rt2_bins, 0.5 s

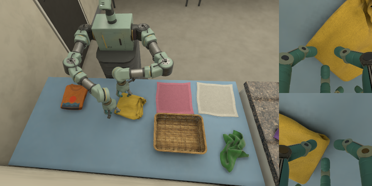R 574 33 873, -2 4 -100, -31 -95 -3, 35, tips 0 -26 147, 22 13 147, -22 13 147. L 444 98 883, 2 -2 -100, 40 92 -1, 36, tips 0 26 147, 22 -13 147, -22 -13 147. Base. Camera 968 315 1835, -49 -10 -87, -8 99 -7

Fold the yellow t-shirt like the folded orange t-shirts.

0 128 129 125 123 125 165 192 128 128 128 128 128 128 128 128 128 128 105 121 130 132 175 192 128 128 128 128 128 128 128 128 128 128 128 128
